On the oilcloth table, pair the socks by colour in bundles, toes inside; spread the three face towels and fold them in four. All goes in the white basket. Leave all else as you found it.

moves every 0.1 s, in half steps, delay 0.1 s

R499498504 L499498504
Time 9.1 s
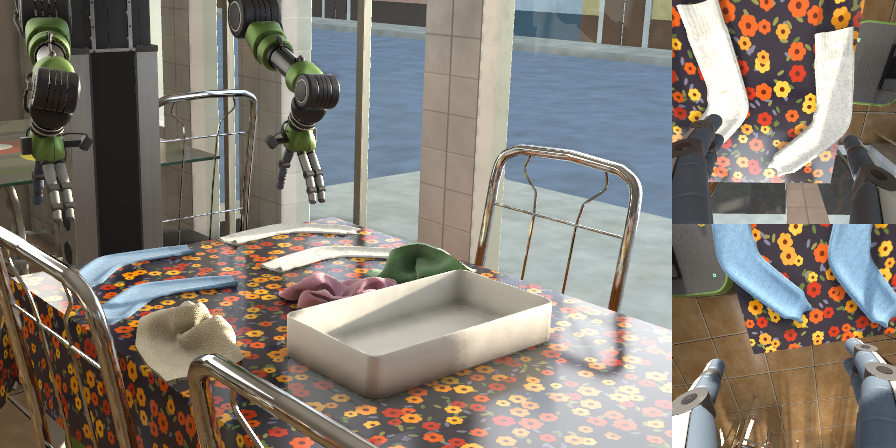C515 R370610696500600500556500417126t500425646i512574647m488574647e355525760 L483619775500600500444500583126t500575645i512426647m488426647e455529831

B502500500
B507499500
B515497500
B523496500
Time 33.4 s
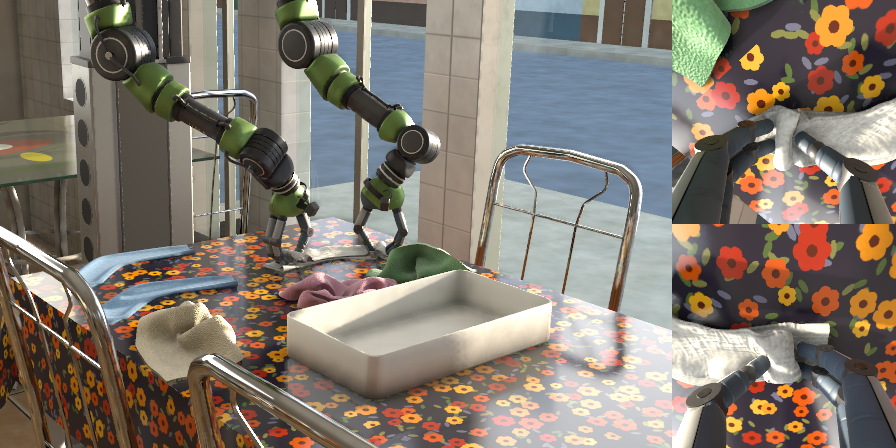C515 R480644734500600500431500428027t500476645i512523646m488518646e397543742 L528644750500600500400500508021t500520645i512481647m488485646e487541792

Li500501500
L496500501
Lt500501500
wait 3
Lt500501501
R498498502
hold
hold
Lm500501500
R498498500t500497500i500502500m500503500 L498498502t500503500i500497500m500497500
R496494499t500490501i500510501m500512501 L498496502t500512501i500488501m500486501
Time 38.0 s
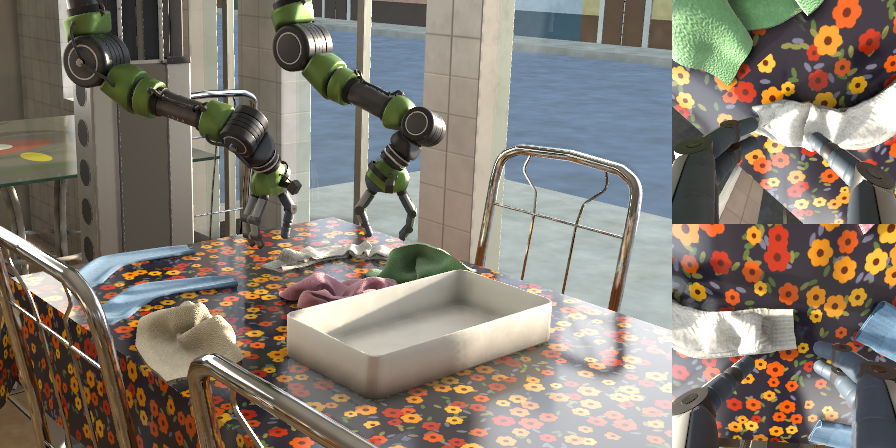C515 R469631729500600500436501423063t500460645i512539646m488540647e381547746 L530634750500600500400500508055t500537646i512464647m488464647e484543795

R397480466498480500500t500499500i500500501m500500501 L498504498500502500500t500497500i500503500m500503500
R397482466500480500500 L500504500t500493499i500506499m500506499
R397486466500482502500m500501500 L500504500t500503501i500499501m500499501
R394490468500482502500 L500504498
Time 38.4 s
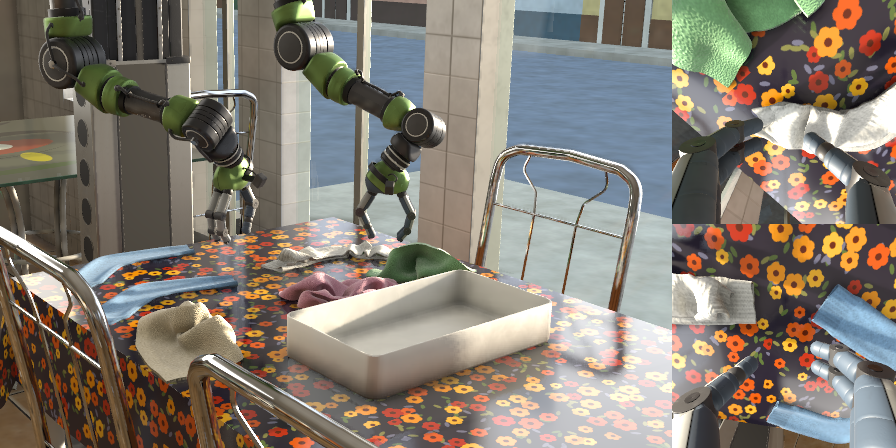C515 R449627722501600500447501415059t500462645i512538647m488538647e367549751 L530635749500600500400500509042t500529645i512470646m488470646e485542794

R394496468500482502500 L498506498m500498501
R394498468500482502500 L498506500i500499500
R394502468500482502500 L498508500
R394502468500482502500 L500508500
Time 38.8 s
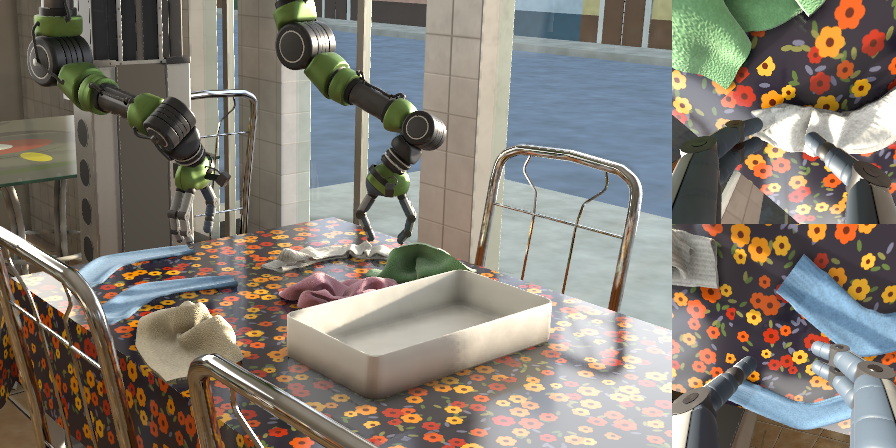C515 R433626717501600500455501411059t500461645i512538647m488538647e361548756 L530636749500600500400500509046t500532645i512469647m488469647e486542793

R394504468500484502500 L500510500
R396506468498484502500 L500512502
R394510468498484502500 L498514502
R396510468498484502500 L498514502
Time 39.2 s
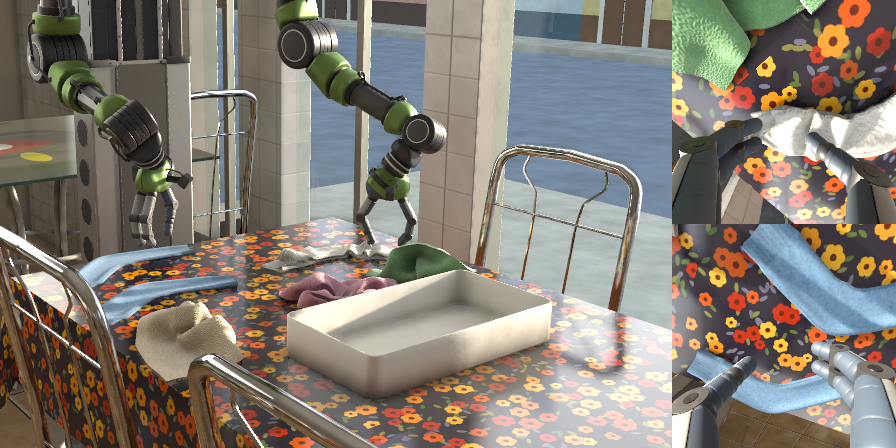C515 R415627711501600500464501407059t500461645i512538647m488538647e359548762 L531638749500600500400500509046t500532645i512468647m488469647e487541792

R402512471500486502500 L498514500
R412514473500488502500 L500512500
R429514479498490502500 L500510500
R446510483494492501500 L500508502
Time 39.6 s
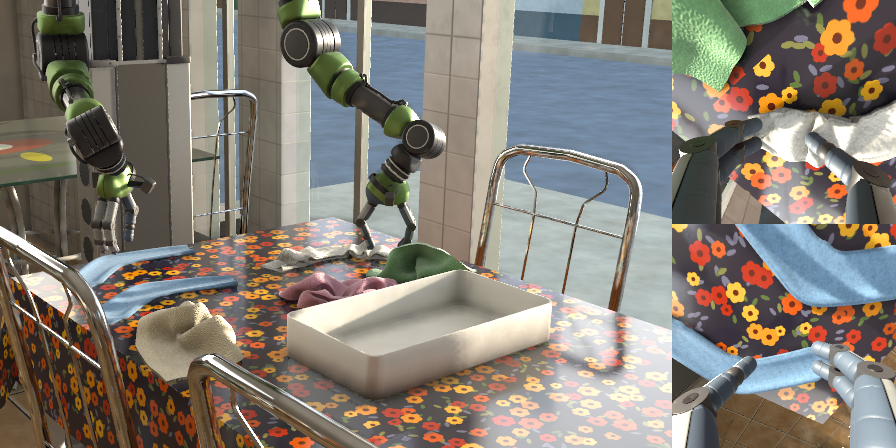C515 R397629706502600500473501404059t500461645i512538647m488538647e361547765 L531641749500600500400500509046t500532645i512468647m488469647e489540791

R467506491
hold
hold
hold
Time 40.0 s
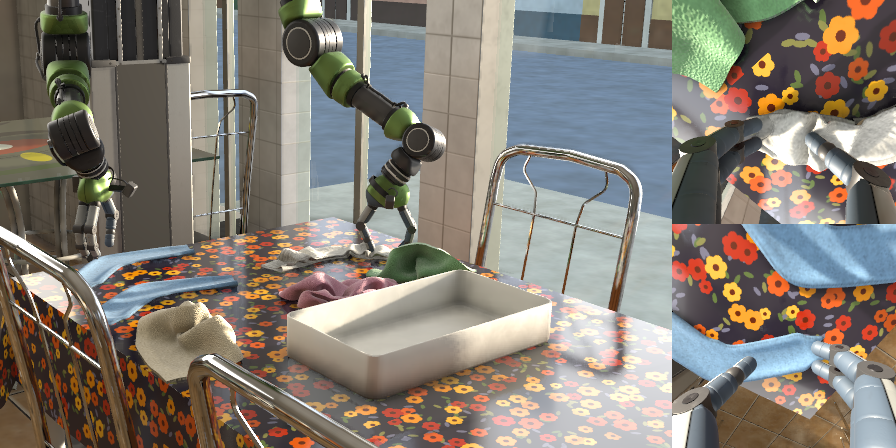C515 R391630704502600498476498403059t500461645i512538647m488538647e362547767 L531642749500600500400500509046t500532645i512468647m488469647e489540791

hold
Lt500499500i500502500m500502500
Lt500495500i500505500m500505500
Li500505500m500505500
Lt500495500i500505500m500505500
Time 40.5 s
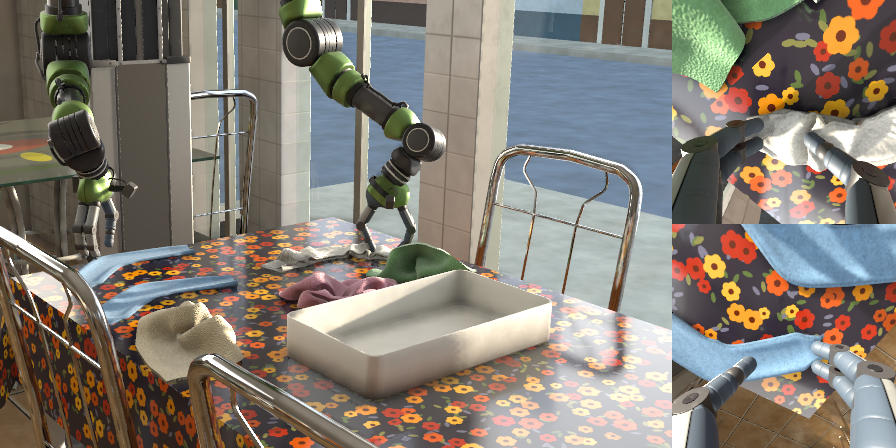C515 R391630704501600498476498403059t500461645i512538647m488538647e362547766 L531642749500600500400500509041t500529645i512471647m488471647e489540791

Lt500496500i500505500m500505500
Lt500496500i500505500m500505500
Lt500496500i500505500m500505500
Lt500496500i500505500m500505500
